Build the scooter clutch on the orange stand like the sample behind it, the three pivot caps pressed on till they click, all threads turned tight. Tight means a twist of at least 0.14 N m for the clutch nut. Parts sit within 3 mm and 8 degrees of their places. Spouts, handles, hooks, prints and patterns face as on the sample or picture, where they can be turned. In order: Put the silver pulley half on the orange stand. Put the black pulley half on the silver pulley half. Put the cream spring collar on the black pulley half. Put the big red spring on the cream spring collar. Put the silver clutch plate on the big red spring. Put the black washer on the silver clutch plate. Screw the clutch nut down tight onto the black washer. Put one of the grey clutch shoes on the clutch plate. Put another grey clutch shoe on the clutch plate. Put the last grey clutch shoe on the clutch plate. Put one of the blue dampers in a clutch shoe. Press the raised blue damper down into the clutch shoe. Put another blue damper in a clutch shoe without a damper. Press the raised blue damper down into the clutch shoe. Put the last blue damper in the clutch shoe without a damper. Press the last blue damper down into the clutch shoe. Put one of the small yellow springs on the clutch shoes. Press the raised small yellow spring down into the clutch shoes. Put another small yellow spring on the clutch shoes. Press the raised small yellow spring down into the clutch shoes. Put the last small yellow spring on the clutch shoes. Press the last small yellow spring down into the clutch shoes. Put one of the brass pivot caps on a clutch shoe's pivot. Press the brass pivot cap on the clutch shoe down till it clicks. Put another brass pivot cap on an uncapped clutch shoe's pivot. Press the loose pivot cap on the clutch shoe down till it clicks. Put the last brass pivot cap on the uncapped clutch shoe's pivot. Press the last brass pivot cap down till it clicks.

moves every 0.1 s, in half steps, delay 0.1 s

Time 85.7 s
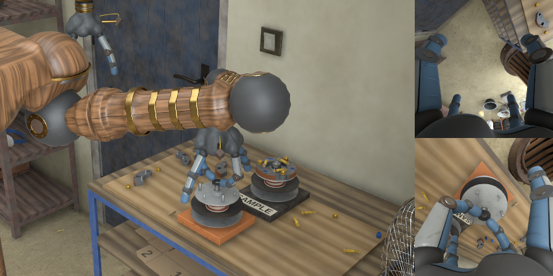C525 R513687578500600501430500571022t500479663i621500675m500521663r378500674e525588478 L406644699500600500586500449195t500610679i610500679m500390679r390500679e303590688

R497506499
hold
hold
hold
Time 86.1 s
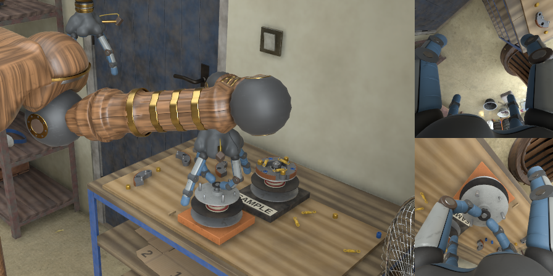C525 R513688578500600500430500571022t500479663i621500675m500521663r378500674e525589478 L406644699500600500586500449195t500610679i610500679m500390679r390500679e303590688

R497504499
R497512499
R497514499
R497512499
R497506499
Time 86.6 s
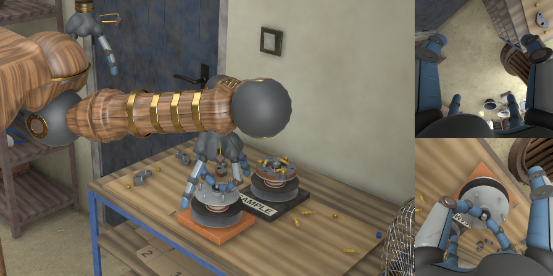C525 R513691578500600500430500571022t500479663i621500675m500521663r378500674e526591479 L406644699500600500586500449195t500610679i610500679m500390679r390500679e303590688

hold
hold
Rt500502499m500497498
Rt500500499m500499500
Rt500499500m500501500
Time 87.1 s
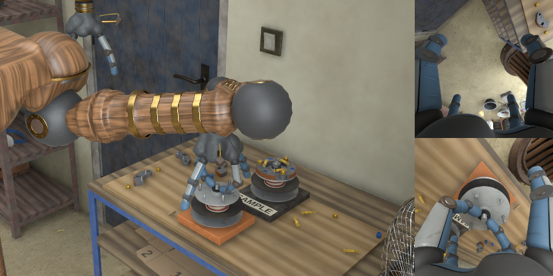C525 R513691578500600500430500571022t500479663i621500675m500521663r378500674e526591479 L406644699500600500586500449195t500610679i610500679m500390679r390500679e303590688

Rt500498500m500502500
Rt500497500m500503500
Rt500496500i510500494m500503500r490500494
Ri516500490r484500490
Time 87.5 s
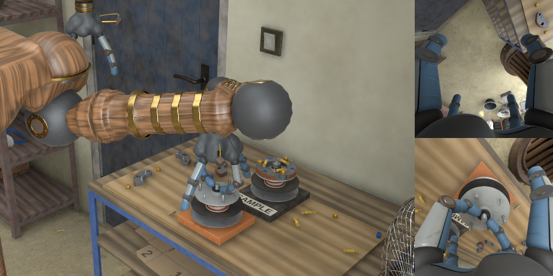C525 R513692578500600500430500571027t500477663i622500675m500523663r378500674e526591479 L406644699500600500586500449195t500610679i610500679m500390679r390500679e303590688

Ri516500489r484500489
Ri514500489m500501500r485500489
Ri510500492r490500492
Ri508500494
